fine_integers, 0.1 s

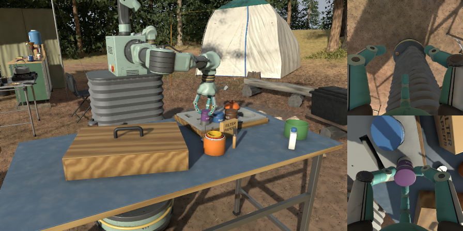R 284 -461 107, 0 10 -100, -72 -69 -7, 38, tips 0 -28 146, 23 13 146, -23 13 145. L 303 385 240, 0 1 -100, 96 -28 0, 85, tips 0 51 147, 44 -26 146, -44 -25 147. Base. Camera -294 -1436 462, 37 87 -32, 92 -39 -2
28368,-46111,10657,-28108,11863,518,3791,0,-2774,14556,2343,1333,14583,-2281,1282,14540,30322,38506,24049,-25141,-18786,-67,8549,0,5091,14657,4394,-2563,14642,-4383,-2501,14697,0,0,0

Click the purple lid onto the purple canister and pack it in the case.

28433,-45451,9630,-28668,12095,98,2286,0,-880,13762,116,-39,13383,-71,29,13430,30347,38515,24036,-25138,-18784,-74,8606,0,5140,14656,4422,-2587,14643,-4416,-2509,14698,-3,-15,3
